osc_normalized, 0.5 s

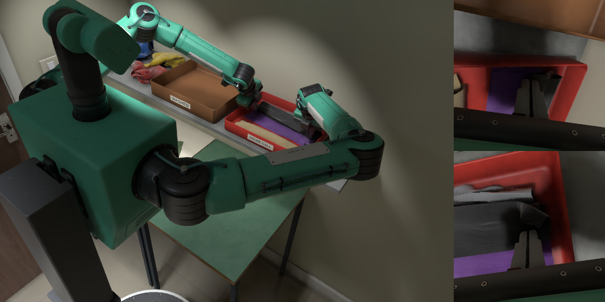R 745 -250 1180, 35 0 -94, 0 -100 0, 2. L 741 -2 1195, 50 0 -86, 86 1 50, 2. Base. Camera -263 -590 1960, 61 44 -66, 60 -80 3

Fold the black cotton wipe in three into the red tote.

[0.001, -0.036, -0.001, 0.000, 0.000, 0.000, 0.71, -0.004, 0.002, -0.002, -0.004, 0.015, 0.000, 0.71, 0.000, 0.000, 0.000]
